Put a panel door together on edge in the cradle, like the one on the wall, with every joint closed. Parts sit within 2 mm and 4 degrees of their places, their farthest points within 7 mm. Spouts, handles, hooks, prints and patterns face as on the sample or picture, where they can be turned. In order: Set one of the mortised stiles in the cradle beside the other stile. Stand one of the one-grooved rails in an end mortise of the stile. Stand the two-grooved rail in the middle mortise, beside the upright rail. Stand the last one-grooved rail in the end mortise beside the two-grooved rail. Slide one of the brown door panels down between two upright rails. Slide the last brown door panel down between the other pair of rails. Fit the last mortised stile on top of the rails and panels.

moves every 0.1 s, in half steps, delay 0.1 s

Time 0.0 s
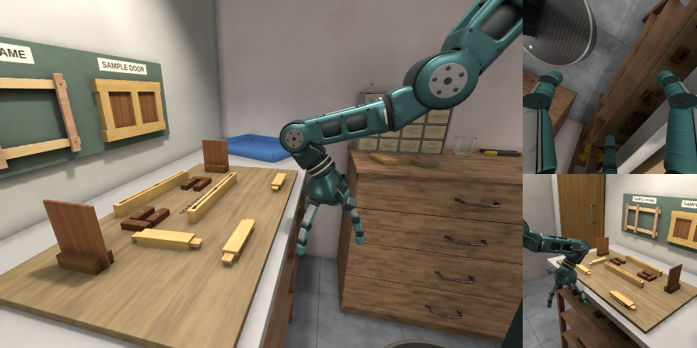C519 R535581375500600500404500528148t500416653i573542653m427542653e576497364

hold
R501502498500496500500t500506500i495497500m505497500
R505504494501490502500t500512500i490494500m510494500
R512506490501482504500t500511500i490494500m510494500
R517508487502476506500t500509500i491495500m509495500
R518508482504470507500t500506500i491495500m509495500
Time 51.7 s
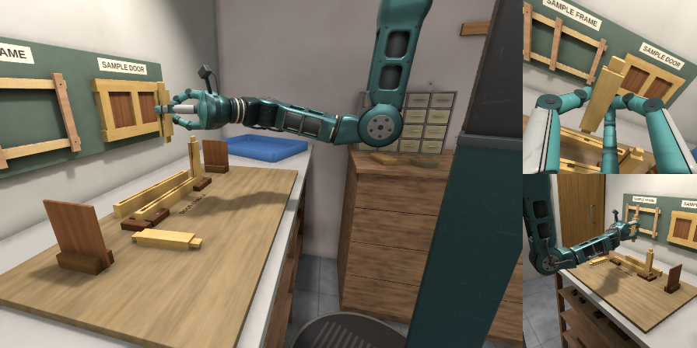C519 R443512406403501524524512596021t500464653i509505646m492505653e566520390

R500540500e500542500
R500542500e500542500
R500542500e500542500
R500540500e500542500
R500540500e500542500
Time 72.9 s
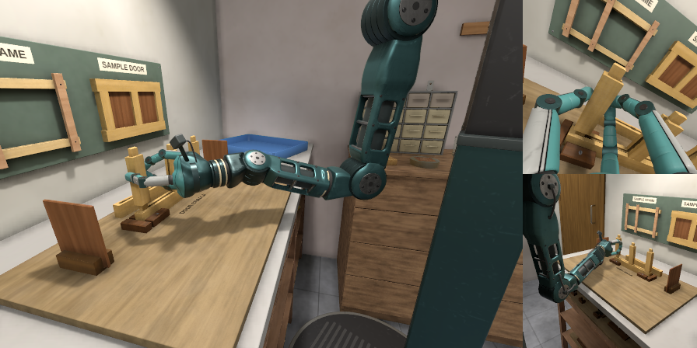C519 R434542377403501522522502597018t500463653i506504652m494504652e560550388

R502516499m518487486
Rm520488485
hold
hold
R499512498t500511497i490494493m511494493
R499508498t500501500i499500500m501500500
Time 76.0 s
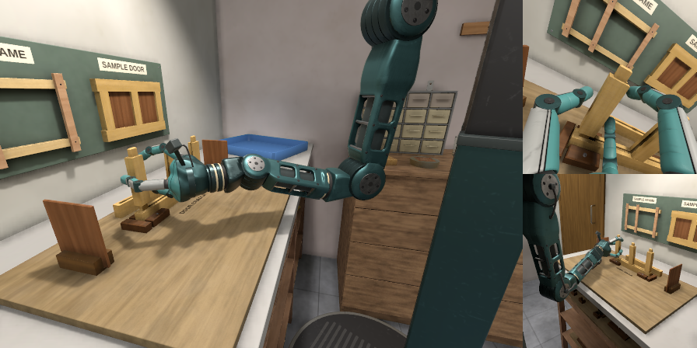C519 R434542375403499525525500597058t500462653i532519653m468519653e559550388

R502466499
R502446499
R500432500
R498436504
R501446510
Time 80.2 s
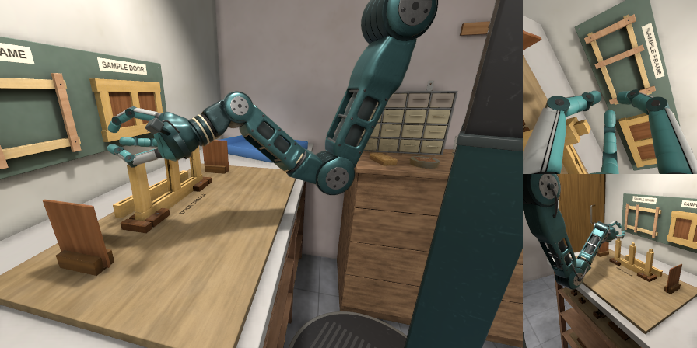C519 R427523371400504503499433574031t500475653i520512652m480512652e539545387

R489506481535488492500
R489508481536488490500
R489506478536488490500
R489506478535486492500
R489508478533486490500
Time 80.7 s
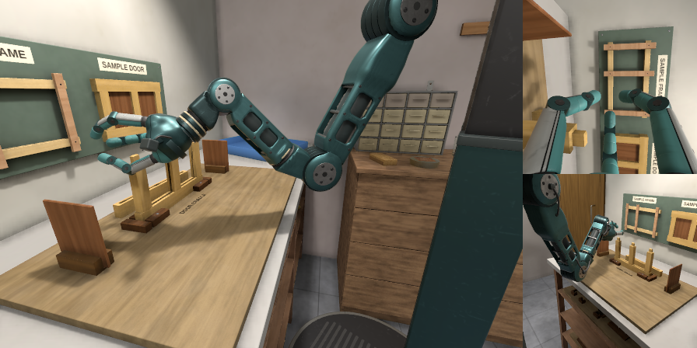C519 R424525365401513494486413547033t500475653i521512653m479512653e530542384

R489508478535488489500
R490506479536488490500
R492506478536488490500
R490508479533488490500
R489506478533488490500
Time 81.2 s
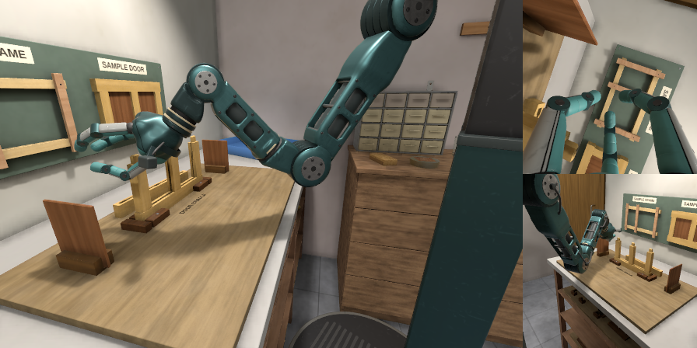C519 R421527359404525489474404514033t500475653i521512653m479512653e522537379

R489506478536486490500
R492506478535486489500
R492508478535488489500
R492506478533488490500
R492506478533486490500
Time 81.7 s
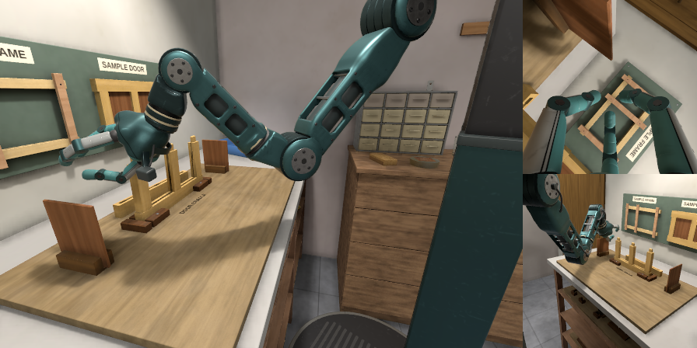C519 R419529353408537487466408482033t500475653i521512653m479512653e517532374

R492506478535486489500
R493506477536488490500
R493504477536488490500
R493504477533486490500
R495504478533486490500
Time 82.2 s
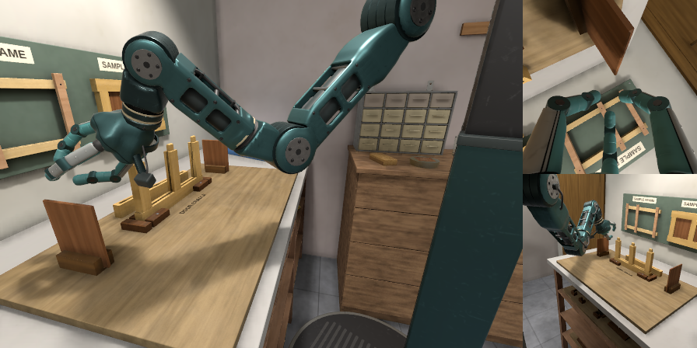C519 R417531346414550490462425446033t500475653i521512653m479512653e511525365

R495506478535488489500
R496504477535488489500
R498502479534488487500
R500502479534488487500
R502500480534486487500
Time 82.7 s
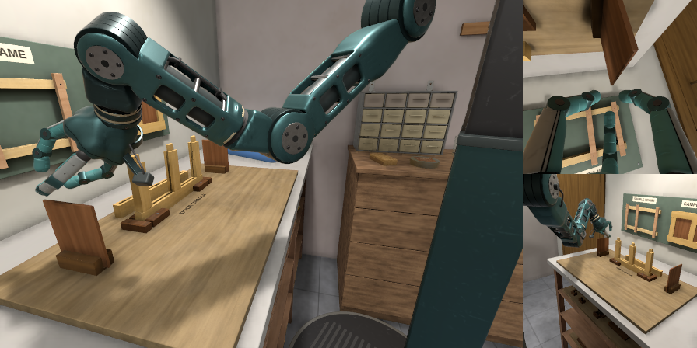C519 R416533341421562499463451421033t500475653i521512653m479512653e507517356

R503500482534486487500
R504500481534488487500
R504500483534488487500
R505500488532488486500
R508504494531490487500
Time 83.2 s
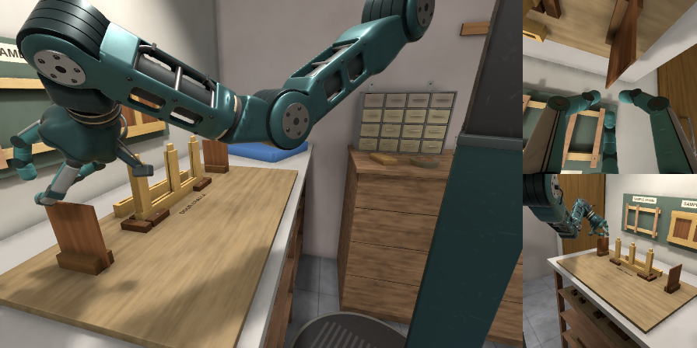C519 R417533337428569509469480407033t500475653i521512653m479512653e506511350

R507506496528490490500
R504504499522492492500
R503502500513494494500
R503500500506498498500
hold
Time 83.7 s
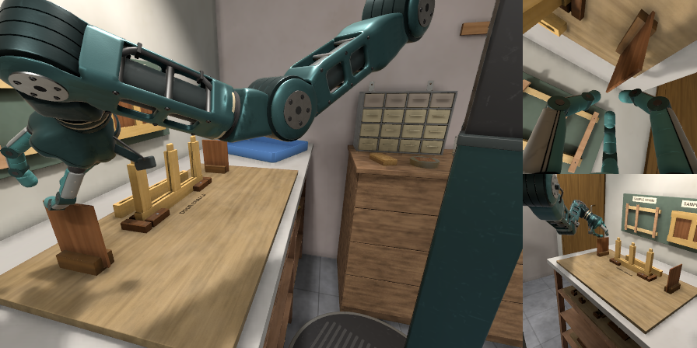C519 R419534337433572519475502403033t500475653i521512653m479512653e506506346

hold
hold
R500514500500500500500
R500528500502500499500
R500538500
R500542500t500503500i497498500m503498500
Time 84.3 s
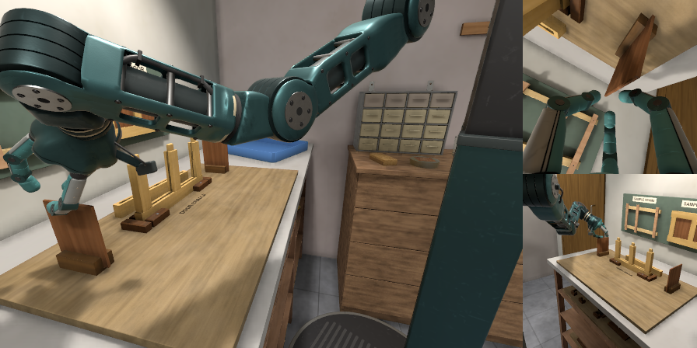C519 R419537337434572519475502403033t500475653i521512653m479512653e506507346

R501538502t500506500i495497500m505497500
R500528503
R500516500t500506500i495497500m505497500
R500506500t500505500i495497500m505497500
Rt500507497i491495496m509495496
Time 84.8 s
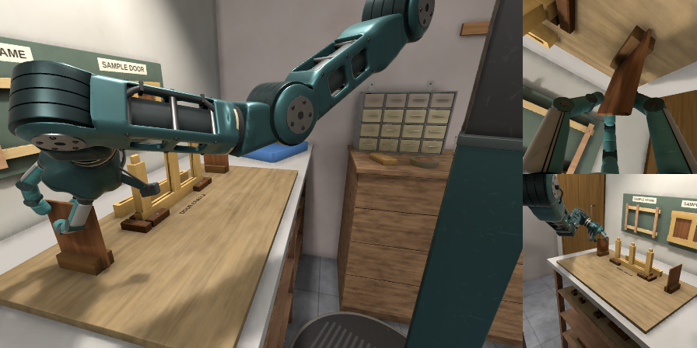C519 R419545337434572519475503403020t500482653i516509653m484509653e507508347

Rt500502500i498499500m502499500
Rt500504500i496498500m504498500
Rt500498501
Ri496498500m504498500
Ri495497500m505497500
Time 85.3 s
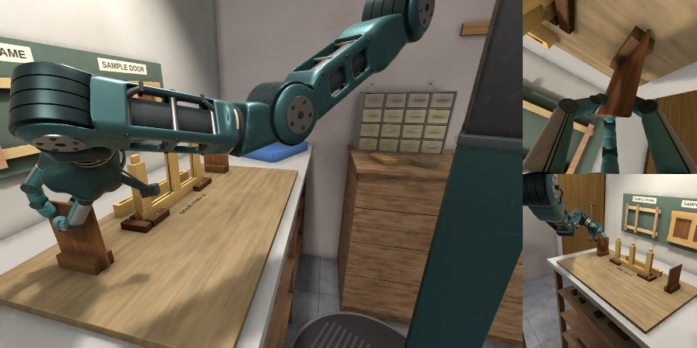C519 R419545337434572519475503403008t500485653i510506653m490506653e507508347

hold
Ri495497500m505497500
Rt500507497i492495495m508495495
Rt500517491i480488484m520488484
Rt500526485i470483472m530483472
Rt500525484i470482471m530483471
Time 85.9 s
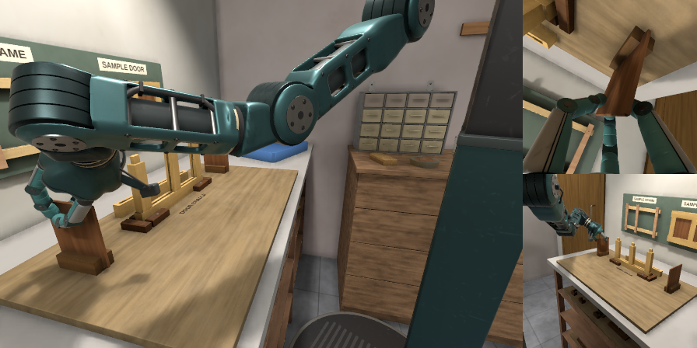C519 R419545337434572519475503403002t500486652i506503652m494503652e507508347

Rm530483472
Rt500524485
Ri470483473
hold
R500496500
R500482500
R501464502
R502442506500494500500
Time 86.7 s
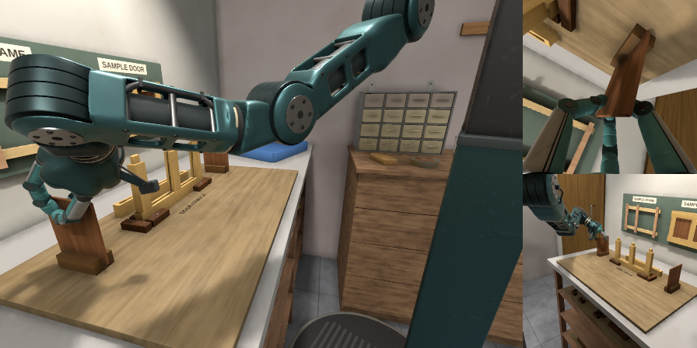C519 R419542337434572519475503403000t500488651i505503651m495503651e506508346

R503424513499486498500
R508426525497476497500
R510438533496468495500
R513452537497464497500
R514456538497462497500
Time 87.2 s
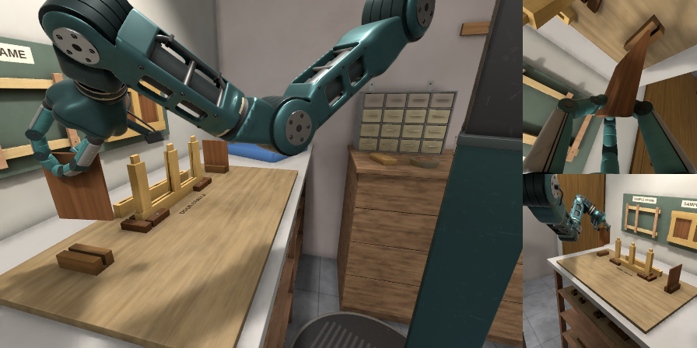C519 R421524343433574501498500400000t500488651i505503651m495503651e508515354

R515460537497462497500
R515462537496462498500
R517462538496462498500
R518464540497464497500
R517464538499464498500
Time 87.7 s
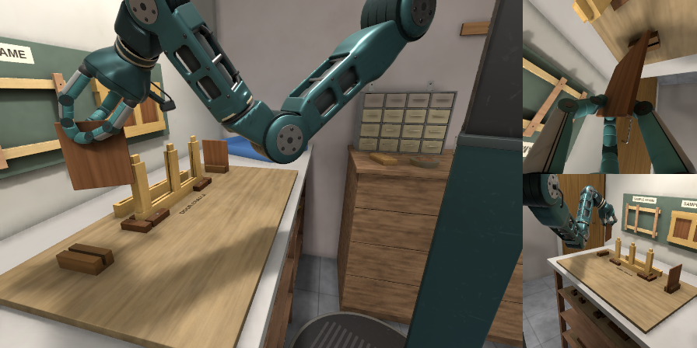C519 R426514352439576476533497406000t500488651i505503651m495503651e506520365

R517464538497462500500
R518466537497462500500
R518466540499462498500
R516468541499462498500
R515470542498462501500
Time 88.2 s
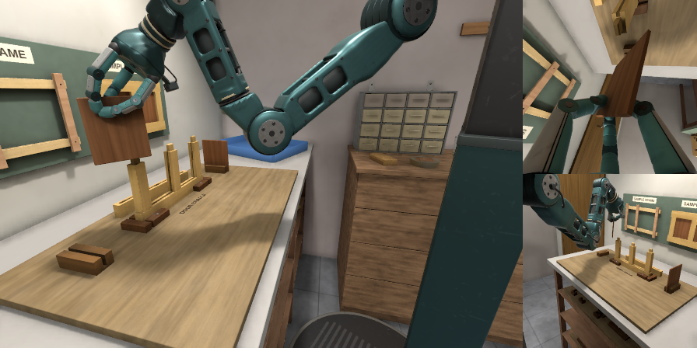C519 R430505362452575455564495423000t500488651i505503651m495503651e501518379

R513474544498462501500
R512478545498464501500
R510482546500464503500
R509486548500462503500
R507488549500462503500
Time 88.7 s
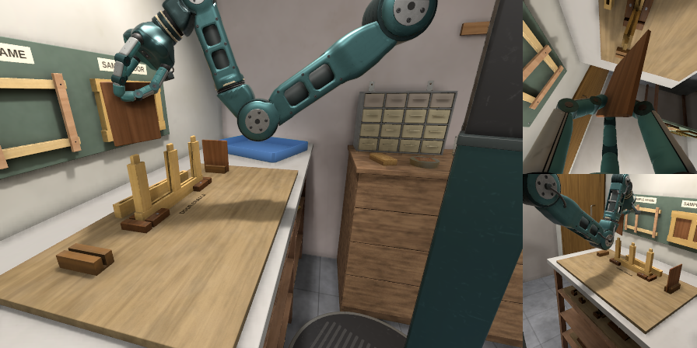C519 R434499374469575441586497450000t500488651i505503651m495503651e497514396

R507496549500462503500
R509512545498466504500
R508528538498472504500
R504534520500484503500
R501532507
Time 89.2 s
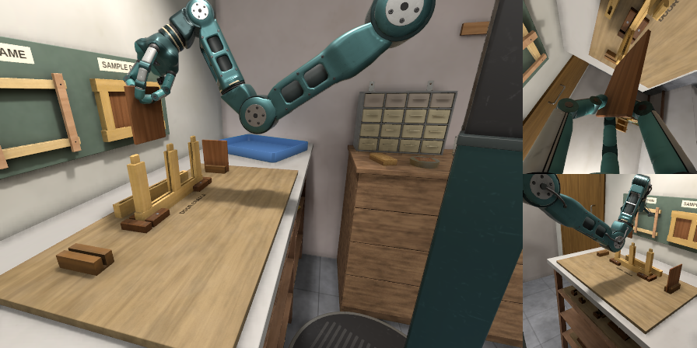C519 R436503384484574434597499475000t500488651i505503651m495503651e500514408

R502522499
R500508497500500500500
hold
hold
R501508502
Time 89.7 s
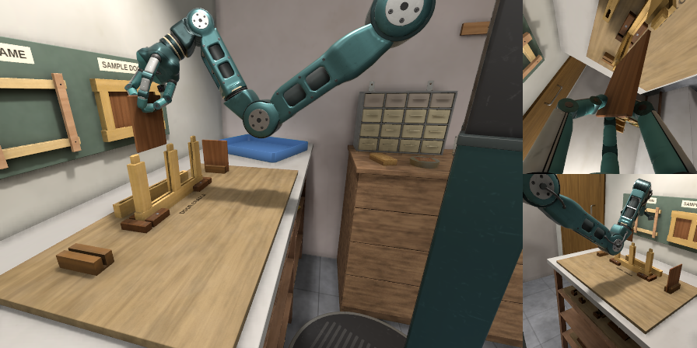C519 R436506384484574434597499476000t500488651i505503651m495503651e501516407

R503516500500502500500
R502520499
R502520499
R500520500
R500524500
